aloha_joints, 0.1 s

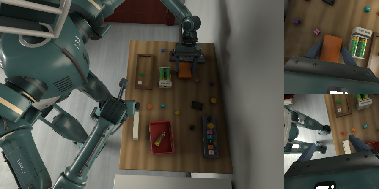R joints 81 33 -73 121 104 -78 152, 311 1 122, -20 45 -87, 91 42 1, 110. L joints 96 77 -106 102 111 -57 133, 462 329 32, 23 -45 -86, -89 -46 0, 68. Torso joints 307. Base. Camera 513 -245 841, -19 40 -90, 89 46 2
[1.677, 1.350, -1.856, 1.779, 1.942, -0.987, 2.327, 0.62, 1.420, 0.579, -1.270, 2.115, 1.809, -1.355, 2.661, 1.00, 0.307, 0.000, 0.000, 0.000]

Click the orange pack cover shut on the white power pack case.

[1.650, 1.344, -1.864, 1.772, 1.938, -0.958, 2.315, 0.62, 1.420, 0.580, -1.270, 2.115, 1.809, -1.355, 2.661, 1.00, 0.307, 0.000, 0.000, 0.000]
